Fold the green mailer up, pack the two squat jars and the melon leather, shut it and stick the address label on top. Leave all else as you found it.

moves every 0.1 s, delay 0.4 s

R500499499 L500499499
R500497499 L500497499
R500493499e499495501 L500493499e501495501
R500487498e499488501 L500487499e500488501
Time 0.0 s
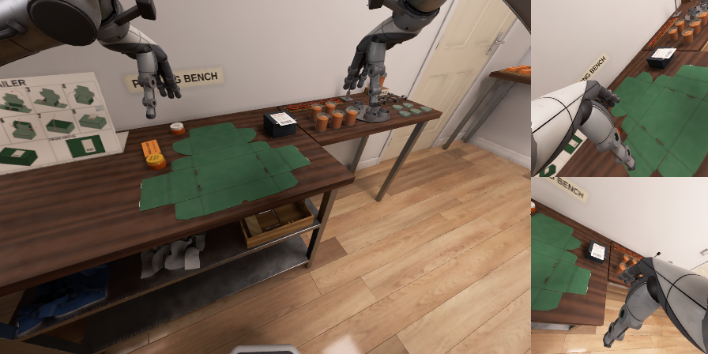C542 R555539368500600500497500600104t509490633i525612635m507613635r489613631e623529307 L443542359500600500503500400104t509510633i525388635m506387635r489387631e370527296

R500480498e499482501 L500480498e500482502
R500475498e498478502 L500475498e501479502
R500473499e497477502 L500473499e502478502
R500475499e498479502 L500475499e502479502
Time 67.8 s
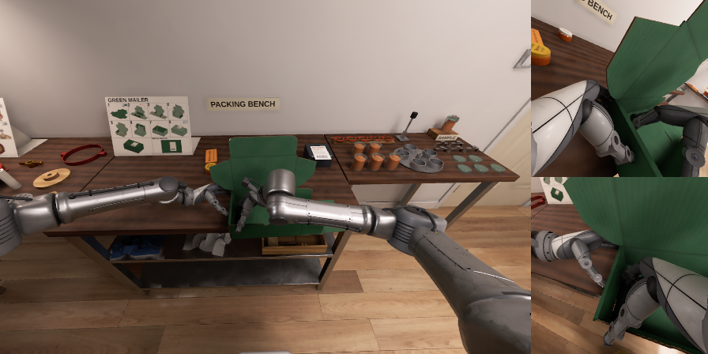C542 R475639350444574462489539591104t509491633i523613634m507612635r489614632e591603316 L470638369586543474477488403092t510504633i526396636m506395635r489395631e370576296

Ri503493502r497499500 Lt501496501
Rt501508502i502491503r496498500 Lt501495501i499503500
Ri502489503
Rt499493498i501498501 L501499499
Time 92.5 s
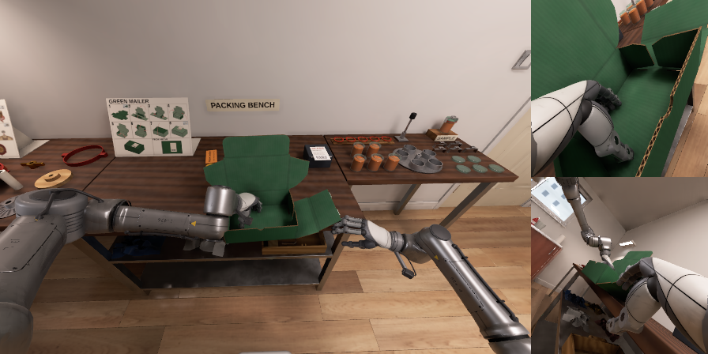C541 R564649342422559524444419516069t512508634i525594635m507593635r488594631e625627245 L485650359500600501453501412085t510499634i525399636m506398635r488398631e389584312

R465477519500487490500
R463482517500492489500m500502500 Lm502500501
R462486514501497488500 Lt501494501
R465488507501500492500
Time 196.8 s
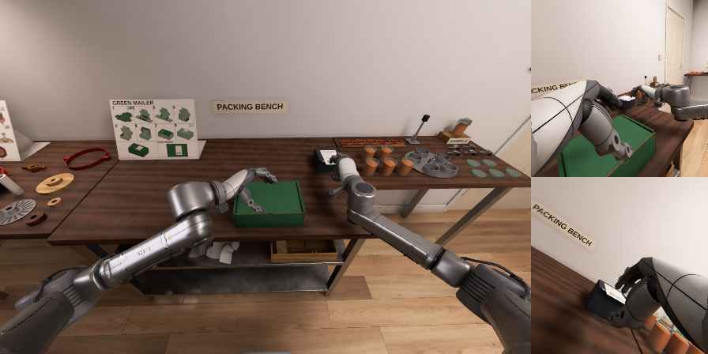C542 R574631411497566575500425566048t513519634i525583635m506583635r489583631e619618280 L501609351568573512468544416079t511497634i525401635m507401636r488401632e389621282

hold
hold
hold
hold
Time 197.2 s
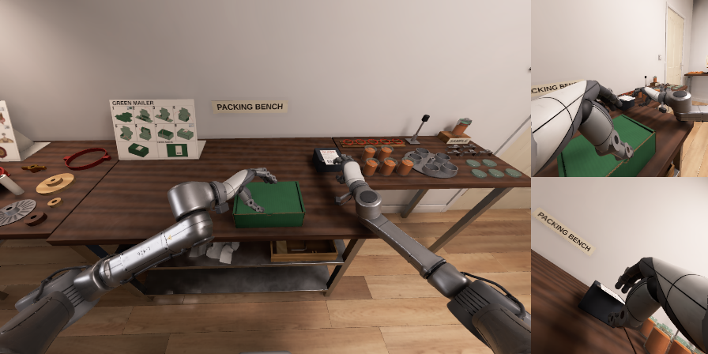C542 R577633411496562579496421562048t513519634i525583635m506583635r489583631e617622277 L501609351568573512468544416079t511497634i525401635m507401636r488401632e389621282

R498497499
hold
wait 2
R499499511500501500500t500503500i500497500m500497500r500497500
R498499522500502500500t501505500i500495500m500496500r500495500
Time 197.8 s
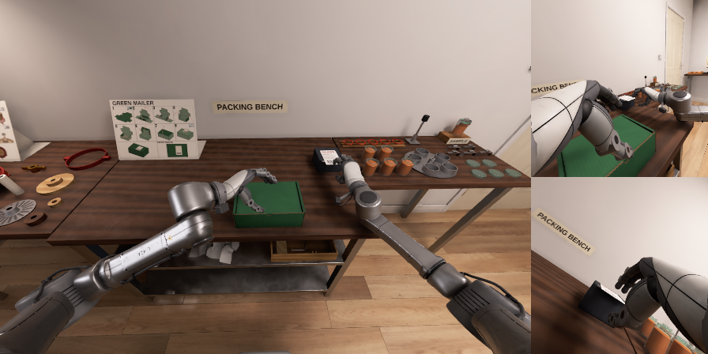C542 R577633411495562579497421561048t513519634i525583635m506583635r489583631e617622277 L501609351568573512468544416079t511497634i525401635m507401636r488401632e389621282

R497499527m500496500r500495500
R498498524500502499500t501504500i500496500m500496500r500495500e484497523
R498498518t500503500i500496500m500496500r500495500e488497519
R499498512t500503500i500496500m500496500r500495500e490498513
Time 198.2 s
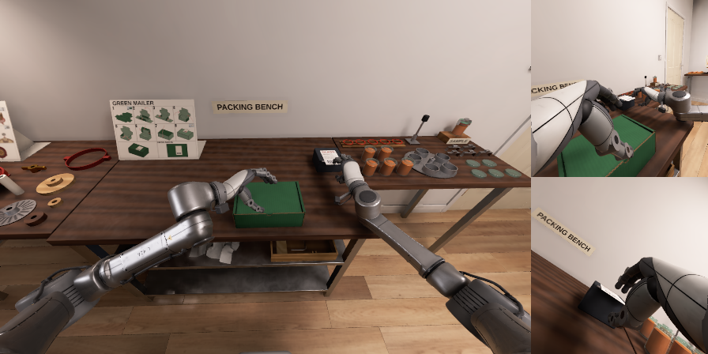C542 R577633413496562579497421561047t513519634i525583635m506583635r489583631e616622279 L501609352568573512468544416079t511497634i525401635m507401636r488401632e389621283

R500498506t500503500i500496500m500496500r500495500
Rt500503500i500496500m500496500r500495500
Rt500503500i500496500m500496500r500495500
R499499498t501503500i500496500m500496500r500495500
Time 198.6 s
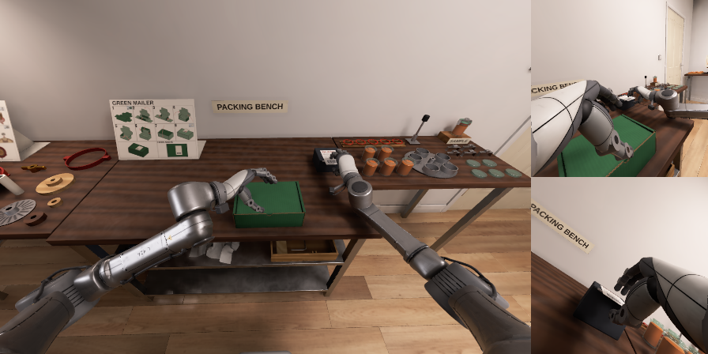C542 R576633423498562579498421562036t514525634i525577635m506578635r489576631e609621287 L501609351568573512468544416079t511497634i525401635m507401636r488401632e389621282

Rt501504500i500496500m500496500r500495500
Ri500496500m500496500r500495500
Rt501504500i500496500m500496500r500495500
Rt501503500i500496500m500496500r500495500
